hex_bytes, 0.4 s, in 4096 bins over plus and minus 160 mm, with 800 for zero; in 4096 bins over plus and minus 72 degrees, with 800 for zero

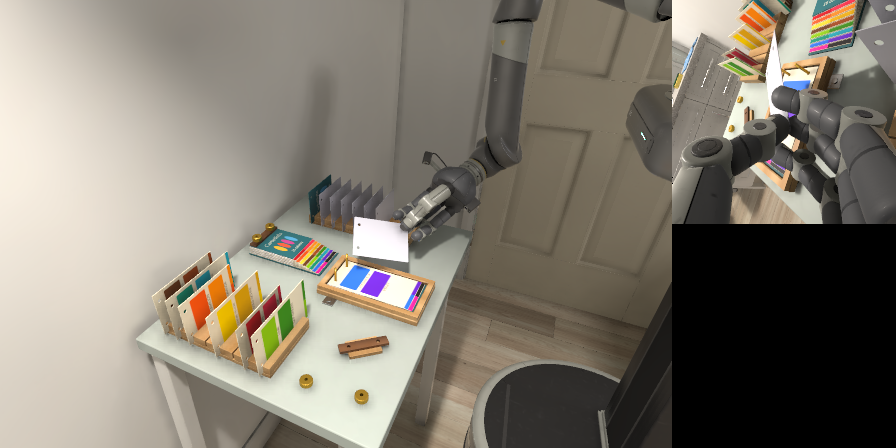R 152 495 791, -78 40 -48, 1 78 63, 0, tips 0 -6 174, 30 -2 173, 0 12 178, -30 -2 174. Base. Camera 599, 0 53 85, 100 1 0

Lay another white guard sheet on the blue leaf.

6B470696D8208ABA90FFF800800800800800800800800800800800800800800800
